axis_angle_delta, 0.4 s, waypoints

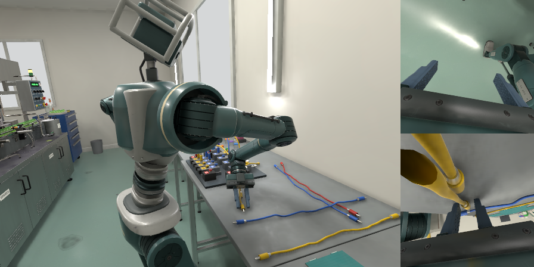R 297 -117 865, -41 -61 -68, 83 -55 0, 28. L 88 404 790, 0 -2 -100, 0 -100 2, 110. Base. Camera -224 -682 1332, 51 83 -22, 84 -53 -6

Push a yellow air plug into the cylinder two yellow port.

right position: -0.1 -0.1 -0.2; rotation: 0.34 -0.92 0.19 0.1; gripper: 0.0
left position: 0.0 0.0 0.0
base: 0.0 0.0 0.0
